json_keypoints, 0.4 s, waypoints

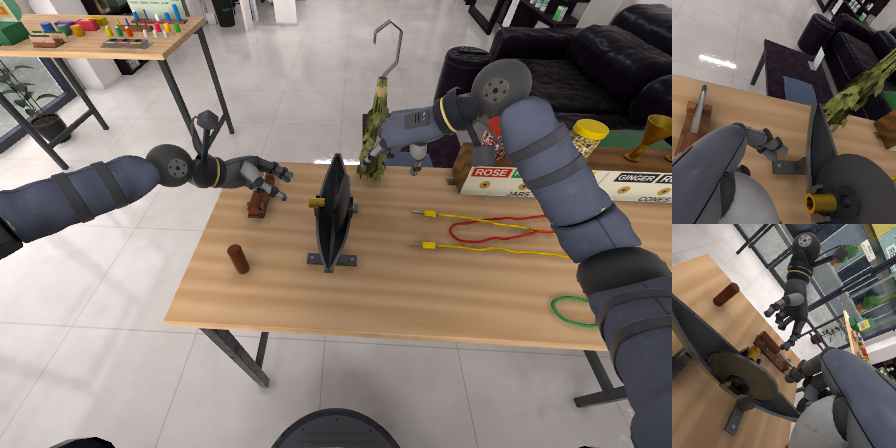R 576 -95 227, 28 11 -95, 6 99 13, 61, tips 15 -6 124, 15 97 126, 6 44 75, -10 40 66, -22 39 59. L 594 126 156, -12 -85 -51, -96 -4 29, 84, tips 15 1 124, 23 -96 126, 6 -99 125, -10 -40 66, -21 -39 59. Base. Camera 128 3 589, 64 1 -77, 1 -100 0
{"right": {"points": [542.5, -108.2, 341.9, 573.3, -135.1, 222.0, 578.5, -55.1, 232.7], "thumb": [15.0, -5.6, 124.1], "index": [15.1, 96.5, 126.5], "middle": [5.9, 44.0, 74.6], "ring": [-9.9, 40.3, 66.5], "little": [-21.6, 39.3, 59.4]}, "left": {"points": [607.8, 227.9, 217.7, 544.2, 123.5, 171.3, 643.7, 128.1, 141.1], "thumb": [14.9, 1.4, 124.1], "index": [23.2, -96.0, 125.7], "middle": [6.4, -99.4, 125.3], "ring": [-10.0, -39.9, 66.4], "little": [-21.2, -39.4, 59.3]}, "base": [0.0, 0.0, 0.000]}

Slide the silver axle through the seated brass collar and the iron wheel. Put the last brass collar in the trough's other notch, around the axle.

{"right": {"points": [528.0, -186.6, 322.4, 554.5, -219.2, 205.9, 575.1, -161.9, 210.5], "thumb": [15.0, 8.3, 124.3], "index": [15.2, 87.6, 124.9], "middle": [6.0, 44.0, 74.5], "ring": [-9.9, 40.6, 66.6], "little": [-21.4, 39.3, 59.4]}, "left": {"points": [612.2, 239.0, 218.1, 576.6, 132.3, 159.9, 647.2, 156.4, 128.7], "thumb": [14.9, -10.6, 124.1], "index": [23.4, -85.7, 125.4], "middle": [6.4, -87.5, 125.3], "ring": [-10.0, -39.8, 66.4], "little": [-20.9, -39.4, 59.3]}}
